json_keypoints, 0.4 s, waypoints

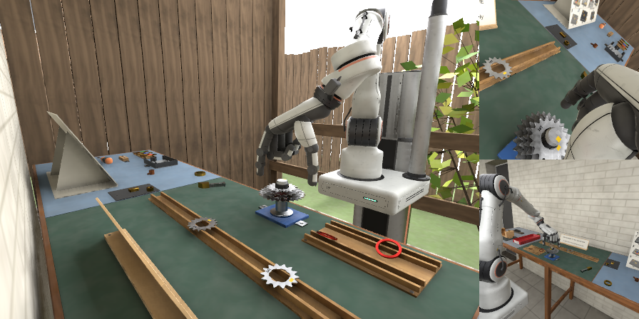R 574 68 119, 5 -1 -100, 32 -95 3, 81, tips 21 -3 177, 21 137 178, 9 62 106, -14 57 94, -30 56 85. Base. Camera 1059 499 302, -60 -77 -22, -78 62 -2
{"arm": {"points": [568.7, 68.8, 238.9, 558.3, 115.5, 117.8, 590.3, 19.6, 120.3], "thumb": [21.4, -2.7, 177.0], "index": [21.3, 137.3, 178.1], "middle": [8.6, 62.2, 105.9], "ring": [-13.8, 56.9, 94.0], "little": [-30.2, 55.7, 85.1]}, "base": [0.0, 0.0, 0.000]}

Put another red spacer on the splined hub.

{"arm": {"points": [557.6, 109.1, 242.5, 569.0, 147.9, 123.6, 584.8, 75.4, 124.6], "thumb": [21.4, 15.6, 176.8], "index": [21.4, 116.9, 178.0], "middle": [8.4, 61.9, 106.1], "ring": [-13.9, 56.9, 94.1], "little": [-29.9, 55.8, 85.2]}, "base": [-0.2, 0.0, 0.000]}
